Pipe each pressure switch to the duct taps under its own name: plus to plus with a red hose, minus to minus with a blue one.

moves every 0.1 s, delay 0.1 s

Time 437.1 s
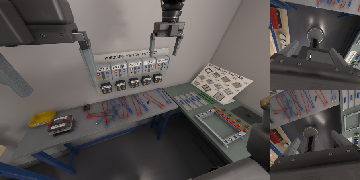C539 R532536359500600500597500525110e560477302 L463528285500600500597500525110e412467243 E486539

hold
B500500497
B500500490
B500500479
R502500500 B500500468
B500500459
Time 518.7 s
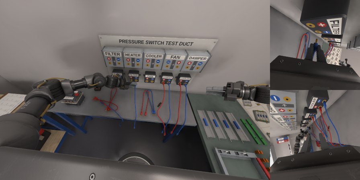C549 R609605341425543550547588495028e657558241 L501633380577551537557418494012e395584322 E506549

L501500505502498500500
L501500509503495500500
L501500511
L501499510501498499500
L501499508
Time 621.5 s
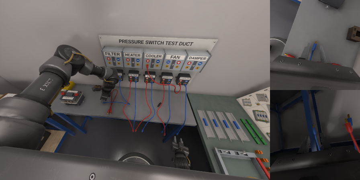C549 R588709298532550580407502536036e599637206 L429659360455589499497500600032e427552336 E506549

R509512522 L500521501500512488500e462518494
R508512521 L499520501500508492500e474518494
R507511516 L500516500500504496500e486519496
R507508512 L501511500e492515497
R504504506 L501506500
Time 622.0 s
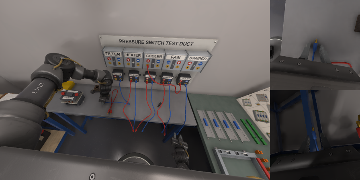C549 R593714307532551580407502536036e599639214 L429668360469595503513501599032e414560334 E506549

R501502503500500500464 L500503500500500500468
hold
hold
hold
hold
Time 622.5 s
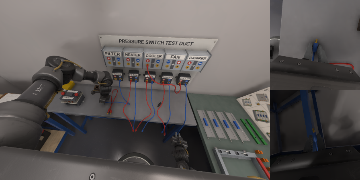C549 R593715309532551580407502536013e598639215 L429669360469595504513500599013e413562333 E506549

hold
hold
hold
R499495498500500501500 L499493499
R497489496 L499484498
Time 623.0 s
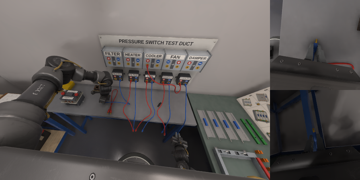C549 R593715309532551580407502536012e598639215 L429669360469595504513500599012e413562333 E506549

R495479494 L499470494
R492471492500500501500 L500458487501498499500
R490460489502501506500 L502449478504489496500
R489451489504503511500 L503445472508479492500e469458488
R489444490505505518500 L506448471511468488500e467456484
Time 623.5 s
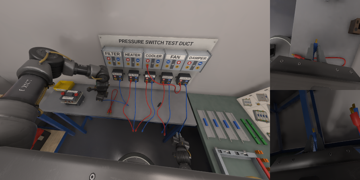C549 R590704306530552580407498536012e603636209 L429653355471596505507497600012e405550332 E506549

R489441492506506523500 L510453472513460485500
R491443496507508528500 L514459476512456483500
R492446502507509532500 L516463481510454481500
R494452508506511536500 L519465486508453480500
R497459513504511538500 L522467491506453479500e478486483
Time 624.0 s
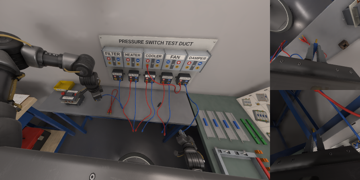C549 R585675303517554582422457545012e616626201 L435630342491599512442485580012e388535323 E506549

R500465519503511539500 L524468495504454478500e481488484
R502467523501511540500 L526470498501454477500e481491485
R502467525499512540500 L527472500498454476500e484495487
R501465526497512540500 L527473502496455475500e486500489
R499464527496511539500 L527474503494455474500e488504491
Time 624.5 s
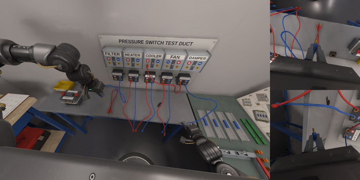C549 R585657312496555583477419553012e637610212 L446614340516597521402514511012e378530315 E506549

R497461527495511539500 L528475503492456474500
R494461527493511538500 L528477503489457473500
R492460527491510537500 L529479503487459473500
R489459526489510536500 L529481504485460472500
R485459526488510535500 L529483504483461471500
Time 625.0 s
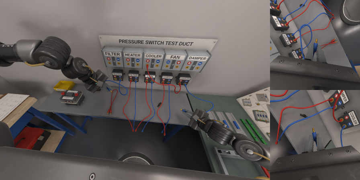C549 R582637326475554581541431559012e651589230 L461602341540587528438548439012e373532312 E506549

R480459525487510535500 L529485504480462471500e495508499
R477459524486510534500 L529487504478464470500
R473459523484510534500 L529488505476465470500
R470460522483509533500 L529490506474467469500
R467462520482509532500 L528491507472469469500
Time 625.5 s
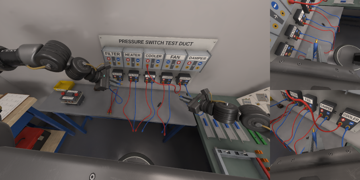C549 R572616338457551574579482558012e651584246 L476594343561572533515531406012e372537312 E506549

R465463518481508532500 L527493507471471468500
R463465515480508532500 L526493507470474468500e501524503
R461467513478508532500e484497539 L525494507468475468500
R461472513476508531500 L523495509466478468500
R462476515475507530500 L522496512465480468500
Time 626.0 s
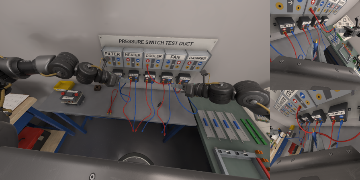C549 R554598347440546565579546541012e644583267 L490590347578551536558462428012e373549314 E506549

R465482522474506529500 L519497518464482467500
R469487530474506527500 L517498525464485468500
R476494536478505522500 L515501536469489473500
R483498537484504516500 L513502544476493480500e518520510
R491501534491502509500 L510503545487496489500e519509512
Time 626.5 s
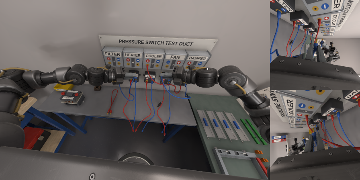C549 R538590359425540553549587503012e632586285 L500589358589528536535408485012e377565316 E506549

R496502529 L507503540495498495500e518502512
R499502520 L504502528e514501509
R500501511 L502501517
R500500505 L500500508
L500500503
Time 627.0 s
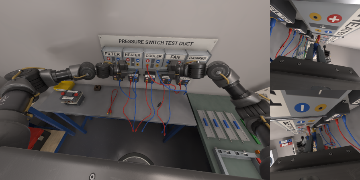C549 R535591372423538551542591495012e625586292 L503590375590522536525403497012e384567320 E506549

hold
hold
hold
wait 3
R502500504
R503500509
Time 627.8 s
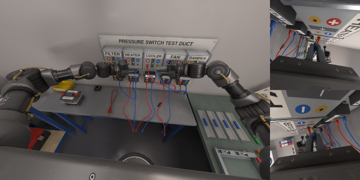C549 R535591373423538552542591496012e625586292 L503590376590522536525403497012e385568321 E506549

R502500511
R501499510
R500499507
R500500505
R501500505
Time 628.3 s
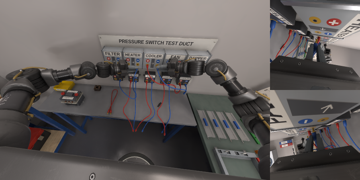C549 R536591378423538552542591496012e623585294 L503590376590523536525403497012e385568321 E506549

R501500507
R501500508
R501500509500501500500
hold
R501500507
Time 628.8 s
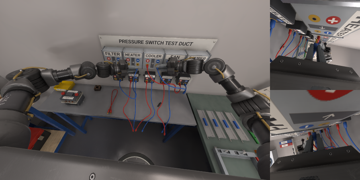C549 R536591381423538551542591496012e622584297 L503590377590522536525403497012e385568322 E506549

hold
hold
R502500510
R502500516
R503500521
R503500526
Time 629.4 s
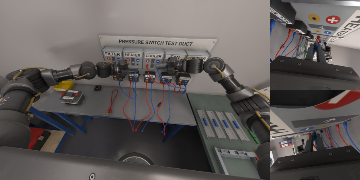C549 R536591382422539550542591496012e621584298 L503590377590522536525403497012e385568322 E506549

R503500527
R504500526
R504500526
R504500525
R503500518
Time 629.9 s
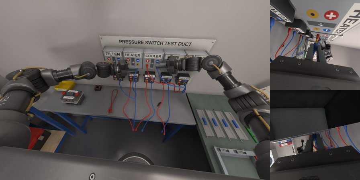C548 R536591385421539547543590496012e619582303 L503589377590522537525403496012e385568324 E506549

R502500510
R501500504e507504492
R501500499
R500500499
R500500499
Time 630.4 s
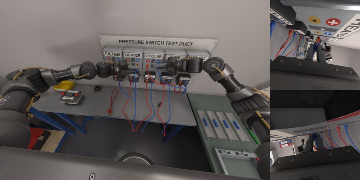C549 R536591382423538550542591496012e621583297 L503591376590522536525403497012e385568321 E506549

R501500499 L501499499
hold
hold
hold
R501500498500500500516 L501499503
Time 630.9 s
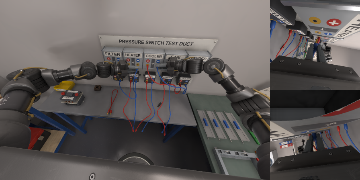C549 R536591382423538552542591496012e621584296 L503591376590522536525403497012e385568321 E506549

L502500507
L503500509
L502500509
L501499507
L500499506
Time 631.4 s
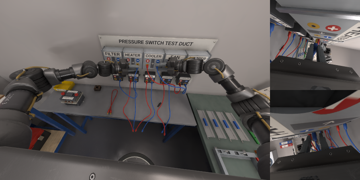C549 R536591381423538552542591496028e621584296 L504591380590523536525403497012e387568322 E506549

L500500506
L500500507
L501500507
L501499507
L501499506
